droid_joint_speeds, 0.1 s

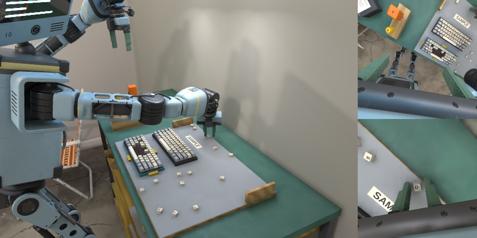R joints 91 32 -79 39 87 -71 -35, 666 -369 896, 18 15 -97, 63 -78 0, 28. L joints 135 -7 -73 57 -71 115 -107, 426 -70 1316, 0 0 -100, 0 -100 0, 110. Torso joints 478. Base. Camera -163 -1145 1516, 58 70 -43, 75 -66 -5

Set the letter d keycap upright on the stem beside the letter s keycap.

[0.00, 0.02, 0.00, 0.04, 0.00, 0.00, 0.02, 0.91, 0.00, 0.00, 0.00, 0.00, 0.00, 0.00, 0.00, 0.00, 0.000, 0.000, 0.000, 0.00]
